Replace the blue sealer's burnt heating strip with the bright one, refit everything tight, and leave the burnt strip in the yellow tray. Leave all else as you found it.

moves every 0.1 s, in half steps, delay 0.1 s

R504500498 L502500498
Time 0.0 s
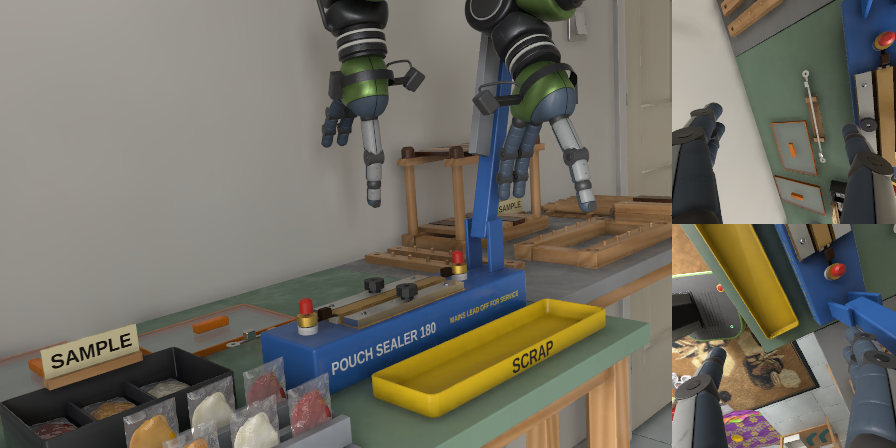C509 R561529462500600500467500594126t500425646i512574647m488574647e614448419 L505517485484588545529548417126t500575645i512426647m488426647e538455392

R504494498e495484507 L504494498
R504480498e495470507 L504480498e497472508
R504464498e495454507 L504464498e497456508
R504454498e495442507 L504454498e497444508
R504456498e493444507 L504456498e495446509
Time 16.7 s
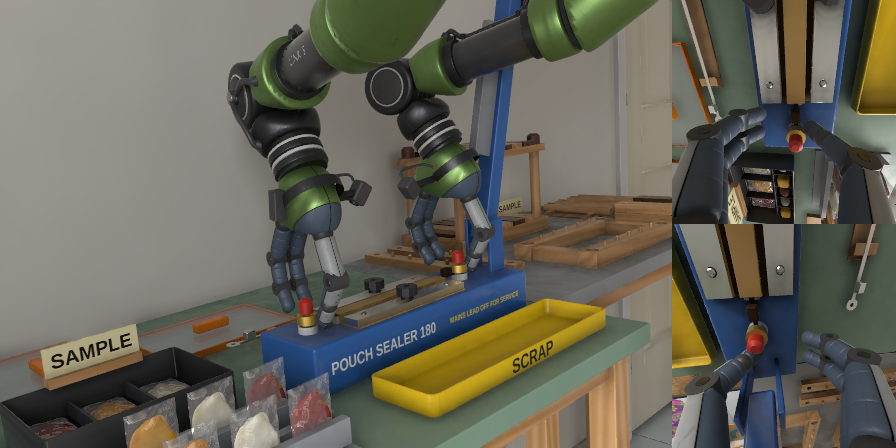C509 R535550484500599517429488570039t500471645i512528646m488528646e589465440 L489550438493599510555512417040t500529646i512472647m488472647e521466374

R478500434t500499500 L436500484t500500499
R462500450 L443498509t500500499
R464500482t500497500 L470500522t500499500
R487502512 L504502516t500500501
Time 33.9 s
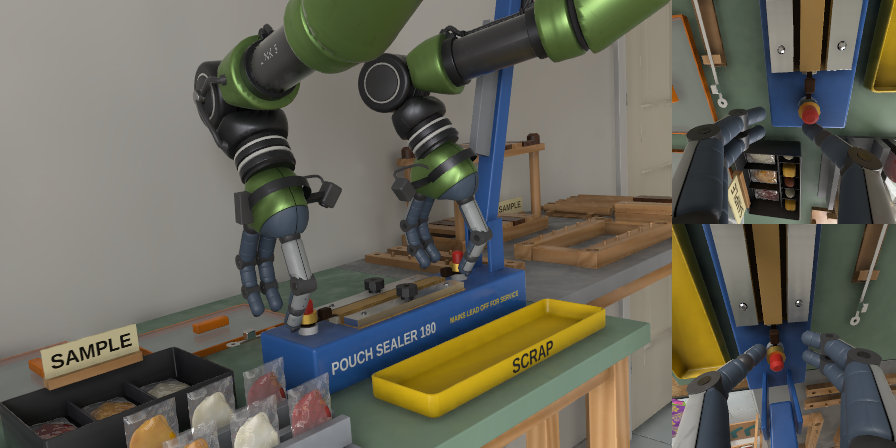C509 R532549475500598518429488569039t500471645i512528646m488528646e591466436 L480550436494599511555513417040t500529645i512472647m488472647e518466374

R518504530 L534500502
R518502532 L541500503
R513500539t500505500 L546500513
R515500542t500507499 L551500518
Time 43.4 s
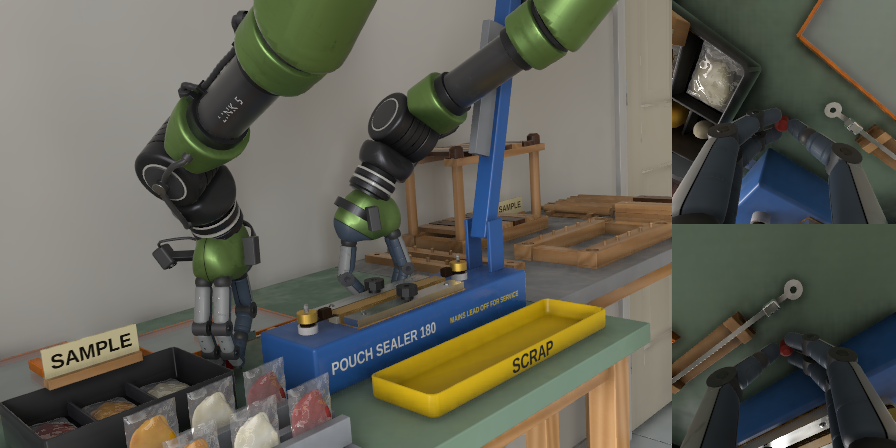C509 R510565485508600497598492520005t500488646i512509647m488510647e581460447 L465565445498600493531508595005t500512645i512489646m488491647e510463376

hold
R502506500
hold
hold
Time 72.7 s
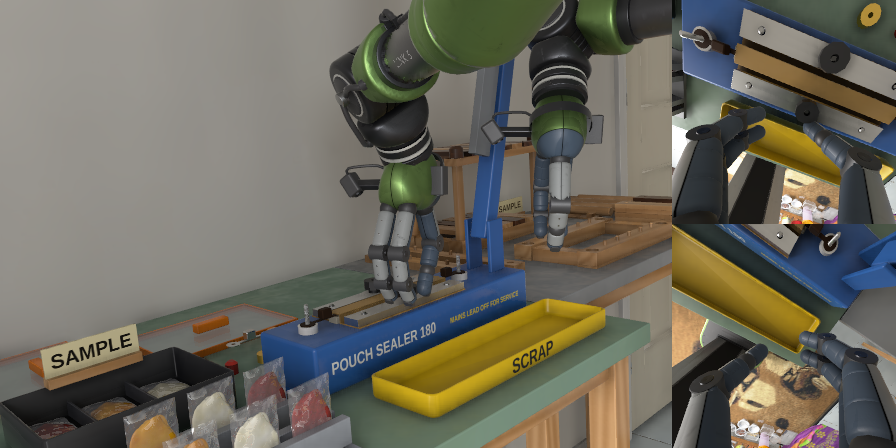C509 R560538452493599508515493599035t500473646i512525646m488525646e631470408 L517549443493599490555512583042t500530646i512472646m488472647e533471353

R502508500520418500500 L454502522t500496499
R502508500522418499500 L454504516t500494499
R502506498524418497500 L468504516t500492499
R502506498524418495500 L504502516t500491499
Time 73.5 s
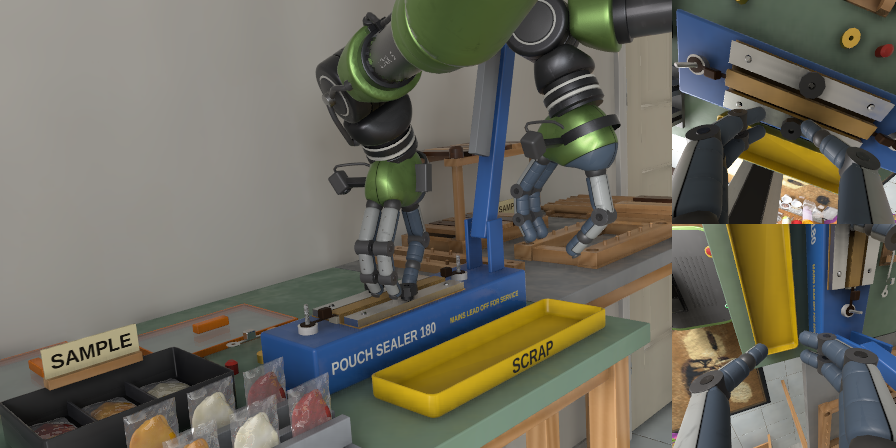C509 R561540453482596520434473570035t500473646i512525646m488525646e633470411 L515548449493599490555512583038t500527645i512472646m488472647e531471359

R504506498520420483500 L500500466t500497499
R504506498516420480500 L484500498t500497499
R502506500511420476500 L475502523
R499506504507418475500 L463502529t500498500
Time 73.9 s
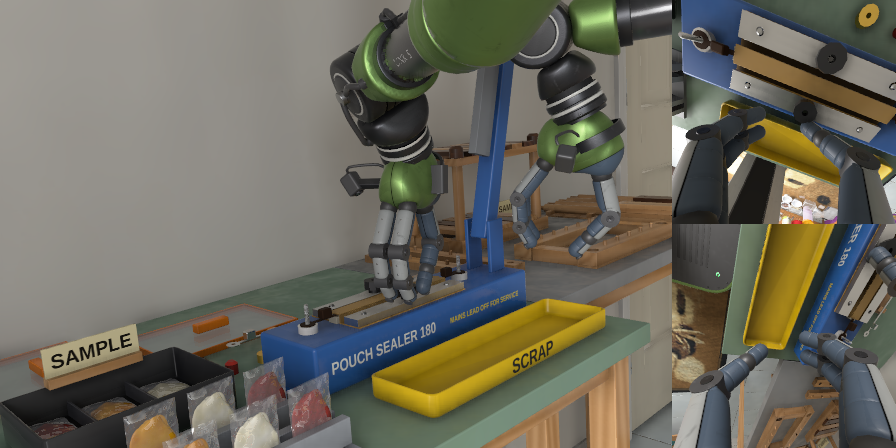C509 R561541453480595523409473532035t500473646i512525646m488525646e635470413 L518548443493599490555512583039t500527645i512472646m488472647e533471353

R499506504505418473500 L449502526
R499508504503418473500 L446502521
R498508502503418473500 L462504517t500492499
R498506500501418476500 L505504511t500491498
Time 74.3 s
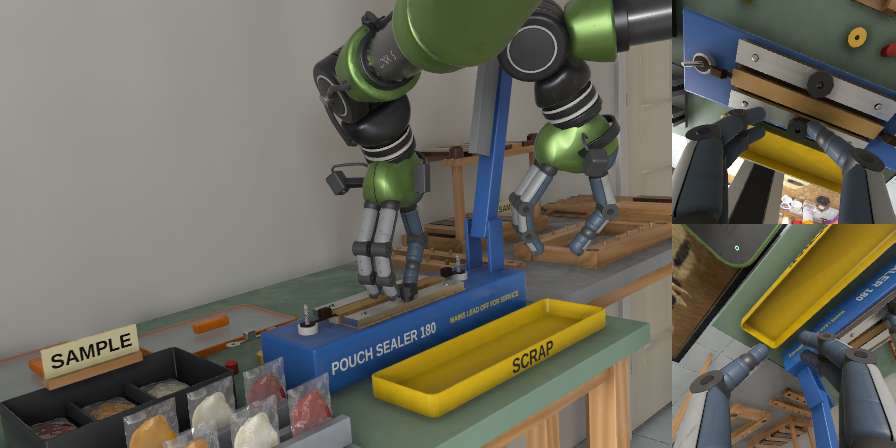C509 R562542454484597517402485489035t500473646i512525646m488525646e633470415 L512548448493599490555512583044t500533646i512472646m488472647e531471358

R500504498499418478500 L547502506
R504506500498416480500 L564500478t500501500
R504506501496416480500 L554500449t500503501
R504508503496416482500 L526502446t500503501
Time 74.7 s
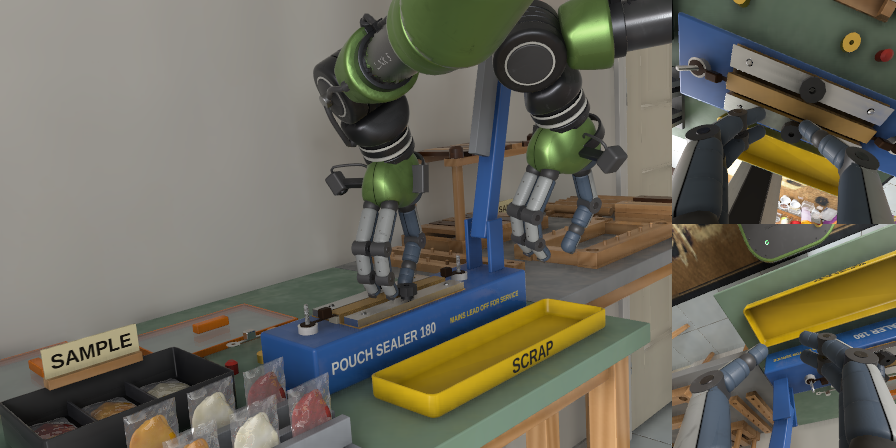C509 R561542454489599511415497448035t500473646i512525646m488525646e633470415 L515548449493599490554512583037t500526645i512472646m488472647e531471359

R502506502496416482500 L496502468
R500506502494416485500 L480502502
R498506502492416487500 L473502525
R500508502493416489500 L465502530
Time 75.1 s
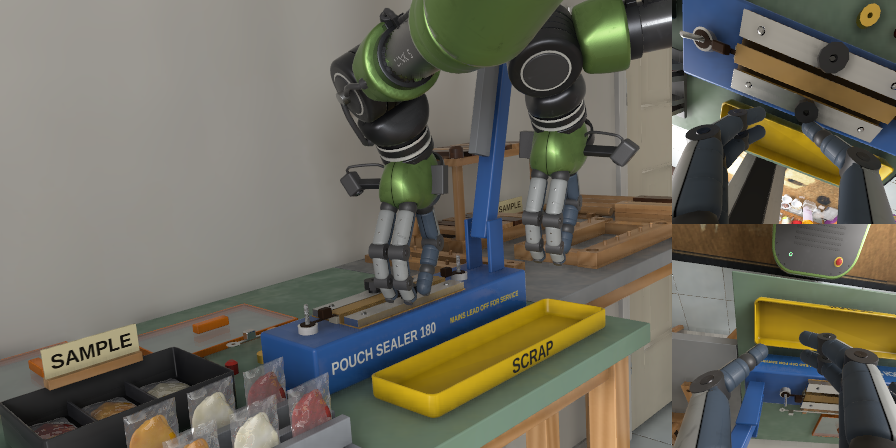C509 R562543454495600505446502416035t500473646i512525646m488525646e636470415 L517548443493599490554512583040t500529646i512472646m488472647e533471353

R502508504495418493500 L453500526
R502506504497424494500 L452502520t500495499
R500504502500430498500 L466502516t500493499
R500504498502440500500 L504502516t500492498
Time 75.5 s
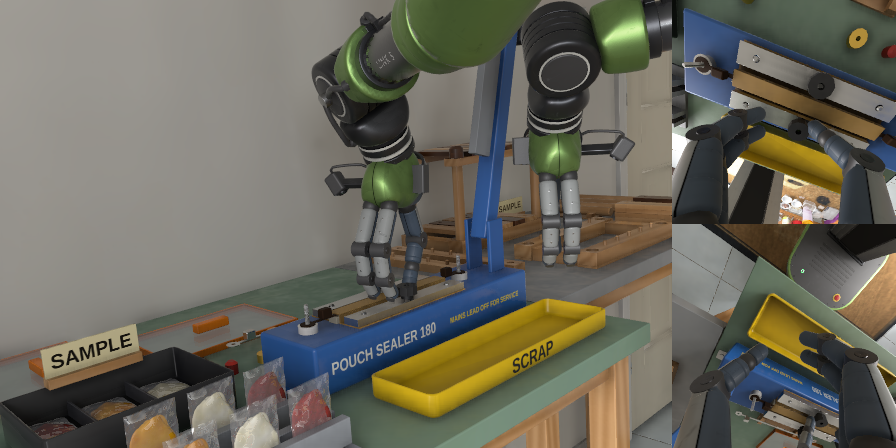C509 R562544455500600500487500401035t500473646i512525646m488525646e640469413 L513548447494599489555512583046t500534646i512472646m488472647e531471358

R500504498502450500500 L532502514t500491498
R498504498500466500500 L545502486t500491498
R498504500500480500500 L545504452
L522502449t500498500
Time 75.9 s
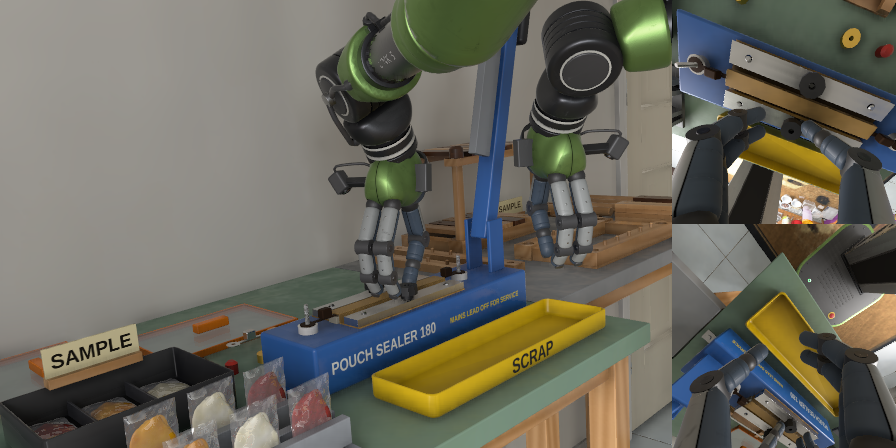C509 R562545455500600500516500401035t500473646i512525646m488525646e644467411 L515548449493599490555512583038t500527644i512472646m488472647e531471359

L498500466t500499500
L484500498t500498500
L475502523t500499500
L463502529t500499500
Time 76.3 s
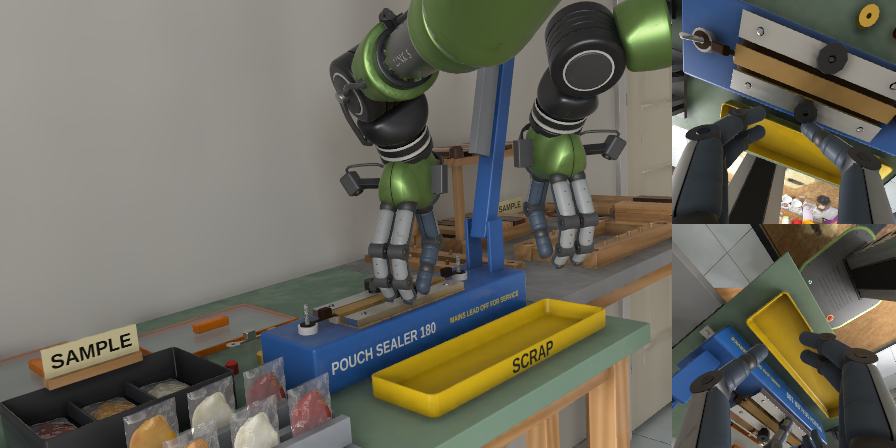C509 R562544455500600500520500402035t500473646i512525646m488525646e644467411 L518548443493599490555512583039t500528645i512472646m488472647e533471353

L451502524t500498500
L448504520t500495500
L464504517
L506502513t500491499
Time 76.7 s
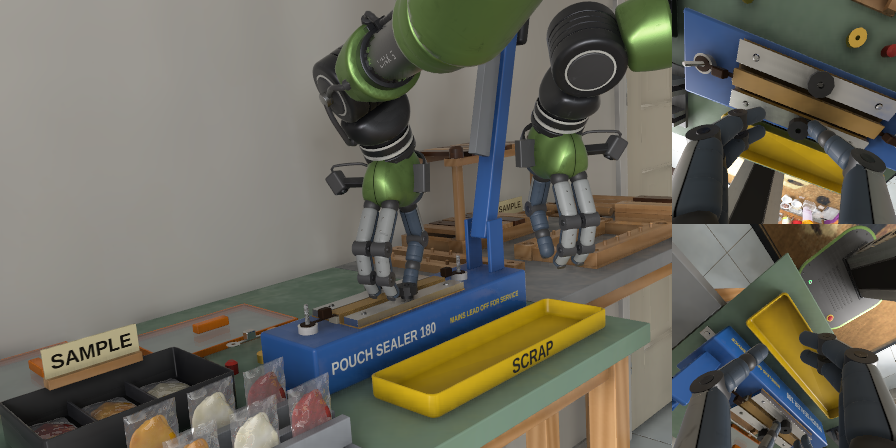C509 R562545455500600500520500402035t500473646i512525646m488525646e644467411 L512548447493599490555512583045t500534646i512472646m488472647e531471358

L547500506
L562500478t500499500
L554502449t500502500
L534502446t500502500
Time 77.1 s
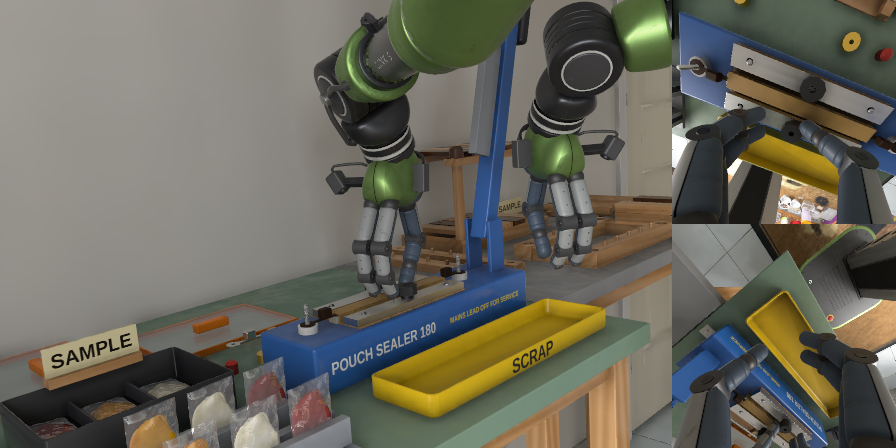C509 R562545455500600500520500402035t500473646i512525646m488525646e644467411 L515548449493599490554512583038t500526645i512472646m488472647e532471359

L515502462
Lt500501500
L501502494
hold
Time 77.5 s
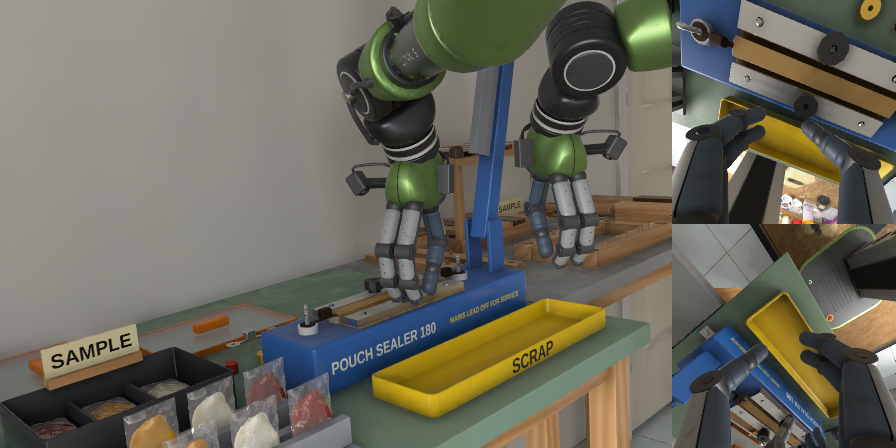C509 R562545455500600500520500402035t500473646i512525646m488525646e644467411 L519548442493599490555513583040t500528645i512472646m488472647e534471352

hold
L492502501
L481502506
L474502519
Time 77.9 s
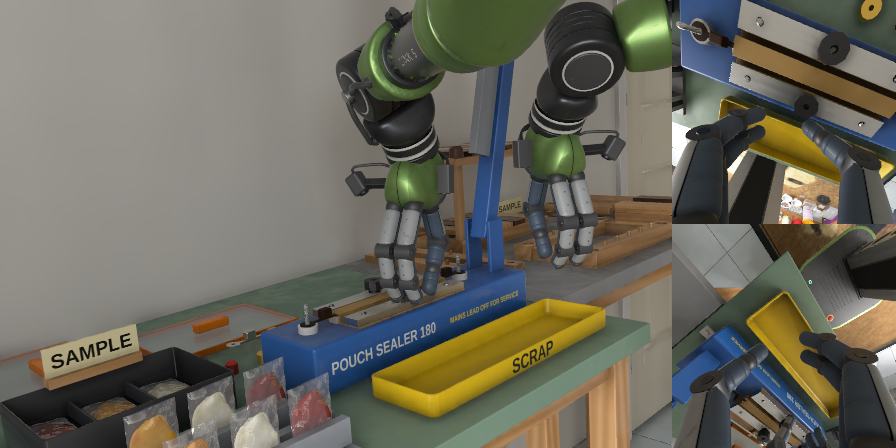C509 R562545455500600500520500402035t500473646i512525646m488525646e644467411 L519548442493599490555513583040t500529645i512472646m488472647e534471352

L474500531
L465500528
L453500524
L452502518
